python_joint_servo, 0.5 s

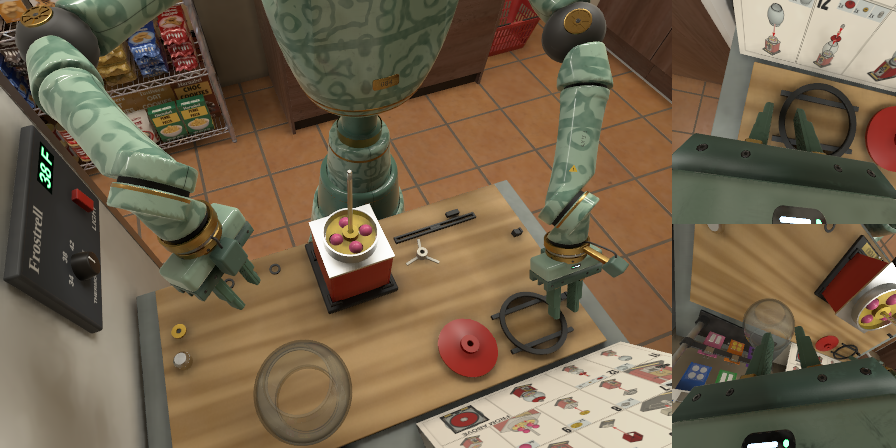R joints 82 63 -84 87 116 -86 3, 510 -381 263, 19 19 -96, -70 72 0, 31. L joints 71 6 -119 35 82 -35 -119, 650 153 45, 53 -1 -85, -1 -100 0, 30. Torso joints 505. Base. Camera 787 -321 792, -53 16 -84, 34 94 -4
right.servo_j([1.426, 1.105, -1.464, 1.516, 2.032, -1.505, 0.059])
right.gripper.move(0.031)
left.servo_j([1.232, 0.107, -2.073, 0.609, 1.433, -0.619, -2.071])
left.gripper.move(0.030)
torso.move(0.505)
base.move(0.000, 0.000, 0.000)

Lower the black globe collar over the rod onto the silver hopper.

right.servo_j([1.426, 1.106, -1.464, 1.519, 2.031, -1.505, 0.061])
left.servo_j([1.177, 0.056, -2.035, 0.474, 1.482, -0.595, -2.188])
